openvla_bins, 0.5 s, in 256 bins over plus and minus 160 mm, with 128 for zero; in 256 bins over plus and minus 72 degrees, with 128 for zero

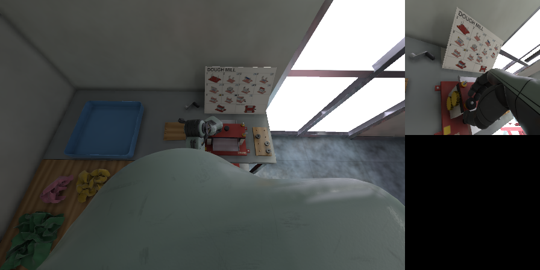R 39 -11 851, 0 46 89, 67 -66 35, 37, tips 19 28 148, 31 84 150, 8 84 149, -13 48 79. Base. Camera 1699, 0 -45 -89

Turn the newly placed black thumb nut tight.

129 128 129 128 101 73 82 128 128 128 128 128 128 128 128 128 128 128 128 128 128 128
